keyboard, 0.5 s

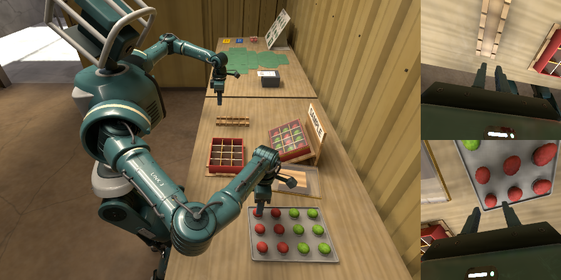R 136 677 499, -1 100 -1, -10 -1 -100, 48. L 24 606 1073, -1 100 -1, -9 -1 -100, 20. Base. Camera 746, -2 62 78, 100 4 0

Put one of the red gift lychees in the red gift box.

R> f30 w1
